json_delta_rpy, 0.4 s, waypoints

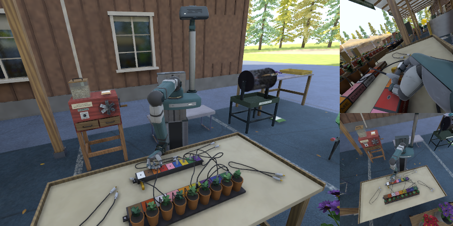R 516 -193 43, 92 17 -34, 22 -97 11, 2, tips 19 35 107, 18 57 108, 6 45 62. Base. Camera 1317 -181 712, -93 10 -37, 13 99 -5

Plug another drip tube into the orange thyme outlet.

{"arm": {"position": {"x": 7.8, "y": 3.5, "z": 10.6}, "rotation": {"roll": 0.0, "pitch": 0.0, "yaw": 0.8}, "grip": 0.00, "thumb": {"thumb_x": 1.0, "thumb_y": 15.1, "thumb_z": -8.5}, "index": {"index_x": 3.5, "index_y": -15.5, "index_z": -10.5}, "middle": {"middle_x": 0.0, "middle_y": 0.0, "middle_z": 0.1}}}
